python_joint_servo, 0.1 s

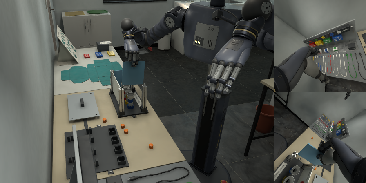R joints -17 51 32 137 90 -88 -34, 327 -297 1127, 8 1 -100, 45 89 4, 0, tips 15 41 124, 23 53 125, 6 52 125, -10 43 56, -22 42 51. L joints 99 58 -72 92 75 -84 33, 599 330 1325, 0 0 -100, -100 0 0, 96, tips 15 12 123, 21 -106 124, 4 -106 125, -13 -107 122, -28 -104 102. Torso joints 850. Base. Camera 1203 595 1638, -63 -62 -48, -70 71 1
right.servo_j([-0.297, 0.895, 0.562, 2.389, 1.577, -1.542, -0.597])
right.gripper.move(0.000)
right.move_thumb(0.015, 0.041, 0.124)
right.move_index(0.023, 0.053, 0.125)
right.move_middle(0.006, 0.052, 0.125)
right.move_ring(-0.010, 0.043, 0.056)
right.move_little(-0.022, 0.042, 0.051)
left.servo_j([1.729, 1.013, -1.262, 1.611, 1.314, -1.471, 0.572])
left.gripper.move(0.096)
left.move_thumb(0.015, 0.012, 0.123)
left.move_index(0.021, -0.106, 0.124)
left.move_middle(0.004, -0.106, 0.125)
left.move_ring(-0.013, -0.107, 0.122)
left.move_little(-0.028, -0.104, 0.102)
torso.move(0.850)
base.move(0.000, 0.000, 0.000)

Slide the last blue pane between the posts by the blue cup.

right.servo_j([-0.316, 0.878, 0.550, 2.391, 1.548, -1.530, -0.624])
right.move_thumb(0.022, 0.088, 0.089)
right.move_index(0.018, 0.030, 0.112)
right.move_middle(0.004, 0.025, 0.105)
right.move_little(-0.021, 0.042, 0.051)
left.servo_j([1.728, 1.012, -1.263, 1.610, 1.314, -1.471, 0.572])
